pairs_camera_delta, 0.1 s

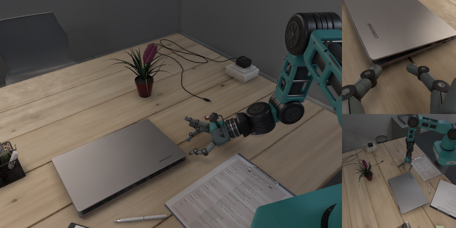R 65 93 898, -90 36 26, -13 -77 63, 33, tips 0 -31 122, 19 85 110, 0 17 123, -19 85 110. Camera 676, 1 -78 -63

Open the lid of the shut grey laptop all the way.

position x=+1 y=+7 z=-4 rotation rx=-2.5 ry=+1.1 rz=+1.4 grip=-14 thumb thumb_x=+0 thumb_y=+12 thumb_z=+0 index index_x=+0 index_y=+1 index_z=-1 middle middle_x=+0 middle_y=-3 middle_z=+0 ring ring_x=+0 ring_y=+1 ring_z=-1
